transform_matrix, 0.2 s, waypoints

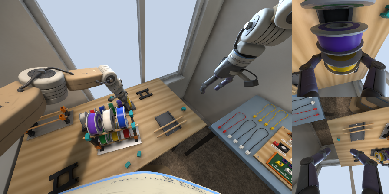R 417 -272 1106, 17 0 -99, -28 96 -5, 52, tips 0 -34 146, 0 34 147. L 540 150 845, 26 -12 -96, 85 49 17, 82, tips 0 52 146, 0 -46 147. Base. Camera 100 2 1399, 67 2 -74, 3 -100 0
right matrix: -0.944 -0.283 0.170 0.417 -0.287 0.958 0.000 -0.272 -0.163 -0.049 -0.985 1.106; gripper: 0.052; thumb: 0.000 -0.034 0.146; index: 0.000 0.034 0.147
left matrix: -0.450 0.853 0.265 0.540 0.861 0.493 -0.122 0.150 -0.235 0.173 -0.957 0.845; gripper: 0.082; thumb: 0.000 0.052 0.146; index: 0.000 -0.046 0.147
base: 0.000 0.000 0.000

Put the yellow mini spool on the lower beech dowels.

right matrix: -0.944 -0.283 0.169 0.417 -0.287 0.958 -0.002 -0.271 -0.162 -0.050 -0.986 1.106
left matrix: -0.448 0.851 0.272 0.545 0.860 0.494 -0.130 0.150 -0.245 0.176 -0.953 0.873; gripper: 0.067; thumb: 0.000 0.032 0.145; index: 0.000 -0.017 0.142
base: 0.000 0.000 0.001
